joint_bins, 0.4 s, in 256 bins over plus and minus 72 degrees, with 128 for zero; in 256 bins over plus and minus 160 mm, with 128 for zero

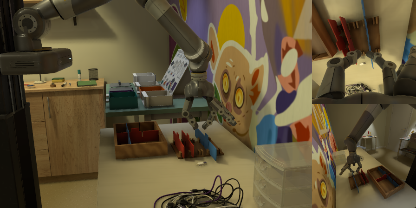R joints -5 63 -21 79 16 49 -34, 707 -84 115, 4 1 -100, 100 -8 4, 12, tips 0 -19 176, 30 125 157, 0 16 178, -30 123 159. Torso joints 873. Camera 561 -1250 482, -2 97 -24, 100 2 -2

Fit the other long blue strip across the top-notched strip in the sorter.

132 132 133 118 121 130 111 21 128 128 128 128 128 128 128 128 128 128 128 128 128
